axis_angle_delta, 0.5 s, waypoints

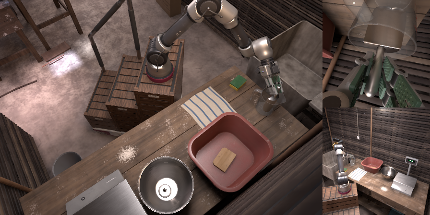R 927 -232 190, 44 -69 -57, 85 53 1, 21. Camera 506 -1032 1233, -13 49 -86, 98 18 -5

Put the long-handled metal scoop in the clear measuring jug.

rotation: -0.78 -0.63 0.00 0.2; gripper: 6.2
